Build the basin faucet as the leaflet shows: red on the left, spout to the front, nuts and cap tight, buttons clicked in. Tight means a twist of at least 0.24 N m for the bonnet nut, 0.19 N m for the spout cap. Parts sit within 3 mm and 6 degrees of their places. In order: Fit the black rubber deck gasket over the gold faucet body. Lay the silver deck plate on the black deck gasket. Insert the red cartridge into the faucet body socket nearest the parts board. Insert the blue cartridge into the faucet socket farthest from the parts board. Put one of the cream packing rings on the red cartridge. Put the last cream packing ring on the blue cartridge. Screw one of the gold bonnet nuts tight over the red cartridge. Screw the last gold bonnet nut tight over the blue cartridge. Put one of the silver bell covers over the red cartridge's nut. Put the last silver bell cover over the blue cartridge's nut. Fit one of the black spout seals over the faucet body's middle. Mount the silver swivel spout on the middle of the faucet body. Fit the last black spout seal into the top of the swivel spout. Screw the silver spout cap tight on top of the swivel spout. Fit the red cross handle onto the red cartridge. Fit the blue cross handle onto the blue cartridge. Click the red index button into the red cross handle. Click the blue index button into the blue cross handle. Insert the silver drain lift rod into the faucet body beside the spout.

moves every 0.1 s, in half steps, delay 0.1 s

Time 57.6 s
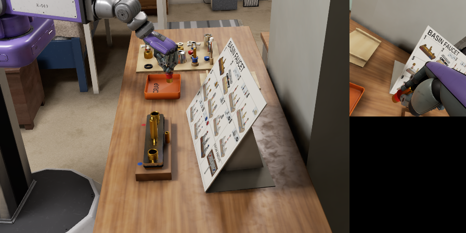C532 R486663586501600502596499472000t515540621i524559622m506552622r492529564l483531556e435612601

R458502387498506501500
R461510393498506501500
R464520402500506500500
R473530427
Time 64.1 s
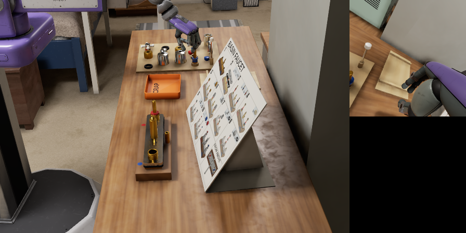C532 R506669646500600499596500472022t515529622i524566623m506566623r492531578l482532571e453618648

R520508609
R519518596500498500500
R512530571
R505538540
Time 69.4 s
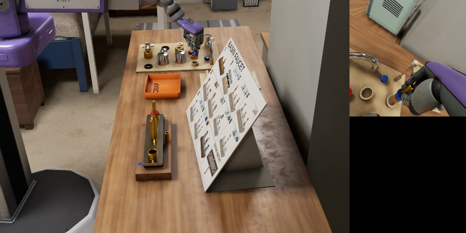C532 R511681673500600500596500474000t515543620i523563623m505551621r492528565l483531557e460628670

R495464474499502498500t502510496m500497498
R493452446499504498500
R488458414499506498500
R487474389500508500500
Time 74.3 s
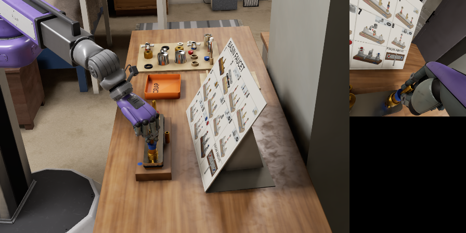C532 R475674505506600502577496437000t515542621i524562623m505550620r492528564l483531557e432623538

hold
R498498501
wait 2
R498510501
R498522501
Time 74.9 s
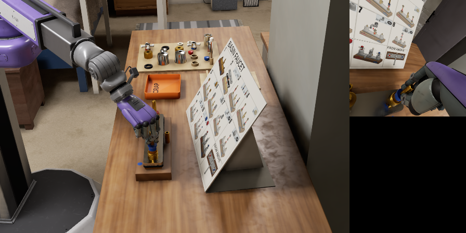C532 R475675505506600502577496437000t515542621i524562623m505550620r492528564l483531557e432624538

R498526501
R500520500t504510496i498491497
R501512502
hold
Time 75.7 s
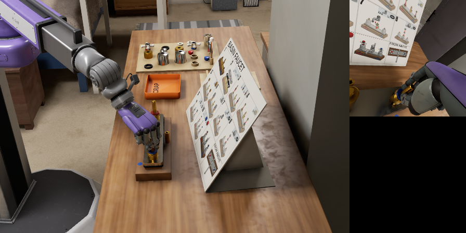C532 R475681506506600502577496436000t516542621i524562622m505550620r492528564l483531557e432629538

R498500501500502500500t499500500i500499500m500501500r500499500l501500500
Rt500499500i500501500r499500500l500500501
R500500500500500500500t500499500m500501500r500501500l500500501
R500486500500498500500t500499500i500501500m500501500r500501500
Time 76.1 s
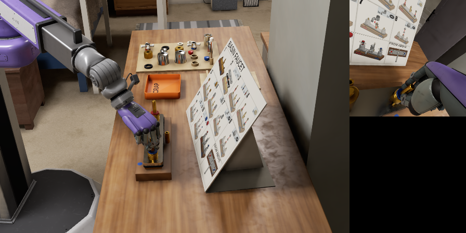C532 R475681506506600502577496436001t515541621i524564623m505551620r492528565l483531557e432629538

R500460500t500499500m500502500r500500499
R499442502t500496500i500503500m500504500
R499442502
R499460502t500498500i500501500
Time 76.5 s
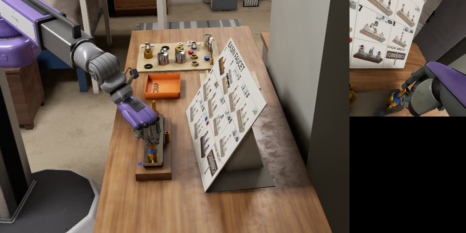C532 R475675505506600502577496437005t515539621i524565623m505553620r492529565l483531557e432624538

R500480500t500497500m500504501r500500503l500500502
Rt500496500i500501500m500506502l500501505
Rt500496501i500501500m501506502r499502509l500500507
Rt500497501i500500501m501505502l500501508
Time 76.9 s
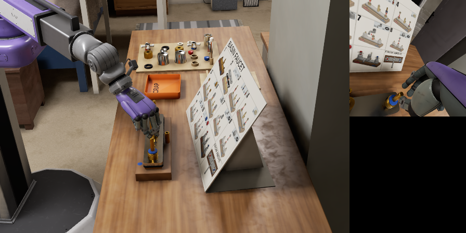C532 R475670506506600502577496437013t515535621i524567623m505558621r492528567l482531559e432619538

Rr500501503l500501504
Rt500495501i500504500m500499499r500501501l500501502
Rt500483503i498517500m499490493r500501501l500501502
Rt500472502i496528498m499480479r500501502
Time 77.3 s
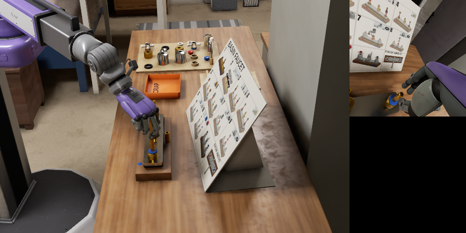C532 R475670506506600502577496437019t515531622i524568624m506562623r492530574l482532566e432619538

Rt500465499i493529495m500480472r500501503l500501502
Rt500474497i495520495m501486477l500501502
Rt500485497i496509497m501493488l500500503
Rm500497493
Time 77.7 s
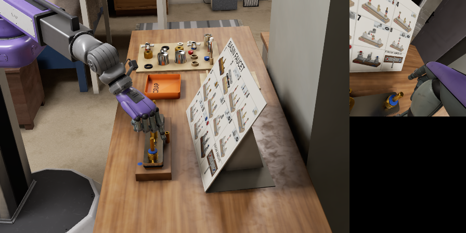C532 R475670506506600502577496437060t515496623i518600620m506540595r492532577l482533568e432620538

Rm500499495
R499494502t500502500i499499500
R502476516500502500500t500506500i500496501
R506460536499504498500t500509500i500493502
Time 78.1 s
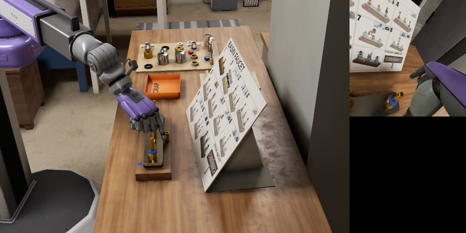C532 R475670506506600502577496437064t515491622i516603619m506537588r492532578l482532570e432619538

R513464569501506498500t500510500i500492502
R521482596501510496500t500509498i500491501
R526498613501512496500t500511491i500490495
R525506618501512496500t500511487i500489489
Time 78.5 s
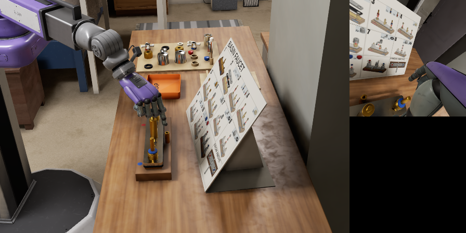C532 R478664518508600502574495433048t515502622i516593621m506537587r492532578l482532570e433615550

R524510616503512495500t500509488i500490485
R524510616503512495500t501509492i501490489
R524510616503512495500t501509494i501490494
R524510614503510495500t500502499i500499499m500500499
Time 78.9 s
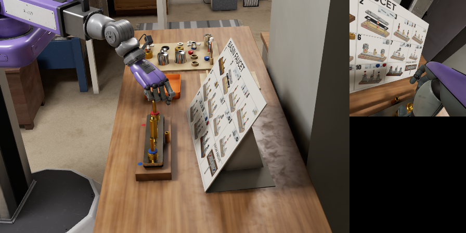C532 R483666541512599501568493427027t516516608i516579607m506537587r492532578l482532570e435617573

R526510613503510495500t501509498i502491497m500499497r500499497l501500498
R526510613503512497500t500502499i500497500m500499500r500499500l500500501
R524510614503512497500t500503499i500496499l500500501
R522510614503512495500t501508497i501491497m500499498r500499497l501500499
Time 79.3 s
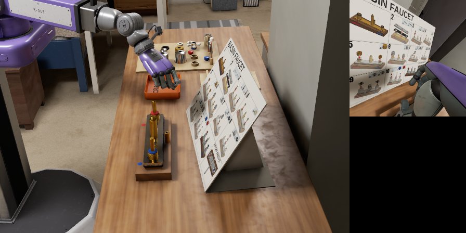C532 R489668564515599501561492421014t517524605i518571604m506536585r492531577l482532569e438619593

R520510615503512495500t500499500i500500501m500501500r500501500l501501501
R518510615505512495500t500498500i499503501m500501501r500501501
R518510615505510495500
R516510614505510495500l500500501
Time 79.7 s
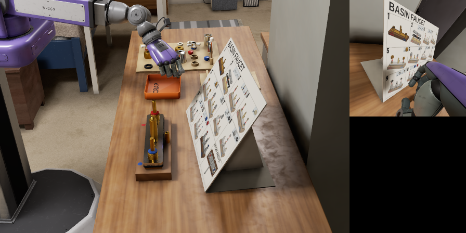C532 R493670588518598501554491416013t517525604i517569605m506536586r492532578l482532570e442621614

R514510615505510496500
R512510617505512496500
R510510616503512497500
R510510616503512495500
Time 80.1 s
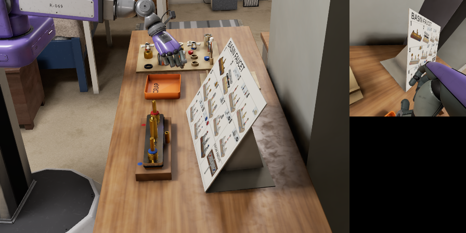C532 R496672611522598502546491412015t517524604i517571605m506536587r492532579l482532571e444623634

R507510614505510495500
R506510615505510496500
R504510615505510496500
R504510615505512496500
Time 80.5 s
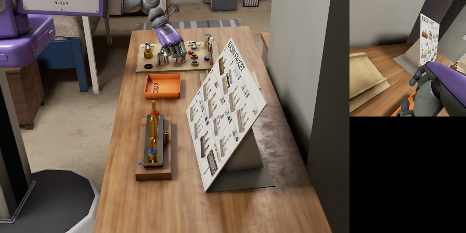C532 R498674635525597502539491408015t517524604i517571605m506536587r492532579l482532571e447626654

R501510614505512496500
R500510616505510496500
R499510615505510496500
R499510615505510496500
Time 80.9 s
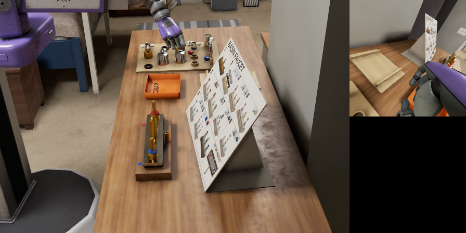C532 R499677659529596502531492405015t517524604i517571605m506536587r492532579l482532571e449628674

R497510615505510496500
R495510616507510496500
R495510616507510496500
R497510615505512496500
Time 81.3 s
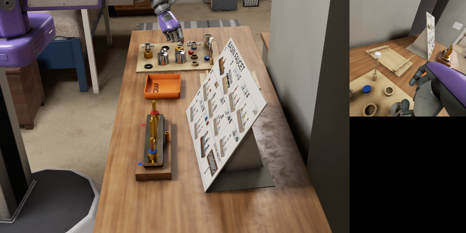C532 R498679682532595502523494403015t517524604i517571605m506536587r492532579l482532571e451630695

R497510615505512496500
R497510613505510496500
R496516611507510496500
R498524609505510496500
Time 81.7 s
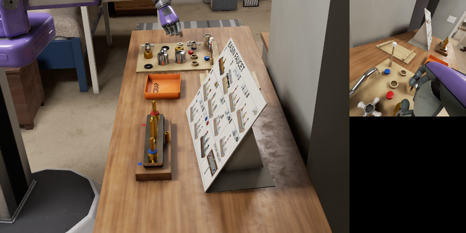C532 R498681706535594502515496401015t517524604i517571605m506536587r492532579l482532571e453633717

R498546590506508498500
R497564563504506499500
R497564534
R498548513502500499500
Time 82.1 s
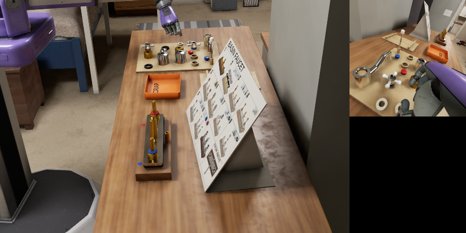C532 R498690725537593502508499400015t517524604i517571605m506536587r492532579l482532571e455640734

R499524502
hold
hold
R499498496
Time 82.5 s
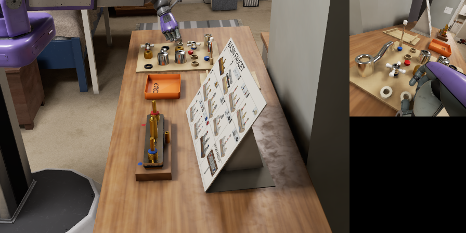C532 R498697727538593503508500400015t517524604i517571605m506536587r492532579l482532571e455646736

hold
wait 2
R499498496
hold
hold
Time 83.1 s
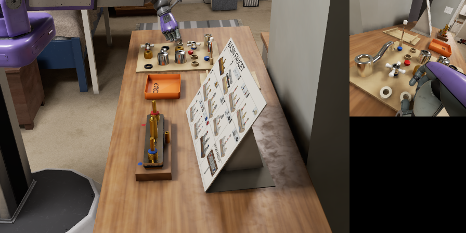C532 R498697727537593503508500400015t517524604i517571605m506536587r492532579l482532571e455646736

hold
R498512501
R496524501
R498530501
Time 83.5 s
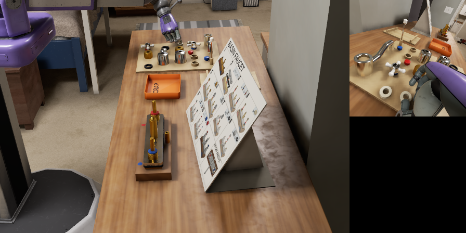C532 R497699726537593503508500400015t517524604i517571605m506536587r492532579l482532571e455647736

R498524499
R499514498
hold
Ri500501501
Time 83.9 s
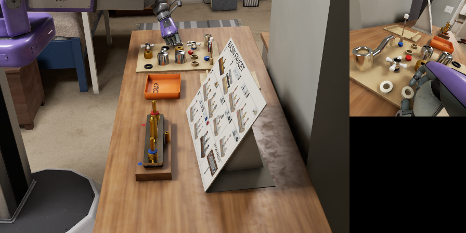C532 R497702727538593503508500400015t517524604i517571604m506536587r492532579l482532571e455651736

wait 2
R499504498502502499500t500503500i500498501
Rt500505500i500496501
hold
R500504500500498500500t500503500i500496500
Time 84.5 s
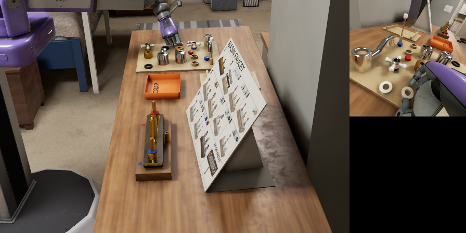C532 R497702726538592503507500400011t517527604i518569604m506536587r492532579l482532571e455651736

Rt500502500i500496500
hold
Rt500498500i500500501
Rt500501500i500498500m500499498r500499497l501500498
Rt500502499m500498496r500499496l501499496
Rt500503499i500497499m500498496r500499496l502499496
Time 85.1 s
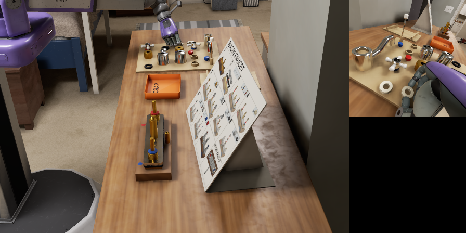C532 R497702726538592503508500400008t518528603i518566604m506536586r492532578l482532570e455651736

Rt500503499i500496499m500498496r500499496l502499496
Rm500498496r500499496l501499496
R498496501m500499496r500499496l501499496
R498490501m500499496r500499496l501500497
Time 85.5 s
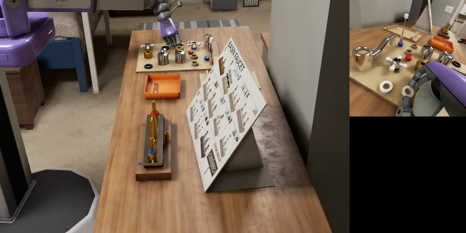C532 R497703726538592503508500400006t518529603i518566604m506533581r492530573l483531564e455651736

R499484498t500503499m500499496r500499496l501500497
R499480496t500502499i500498499m500500497r500499496
R499480498t500501499i500498500r500500497l500501501
R499482498m500501500r500500499
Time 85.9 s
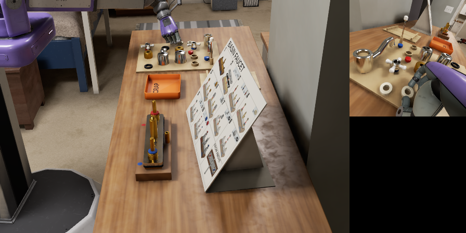C532 R497700727538593503508500400005t518529604i518566604m506532576r492529569l484530560e454649736

Rm500501502r499501500l500501503
R499494498
hold
hold
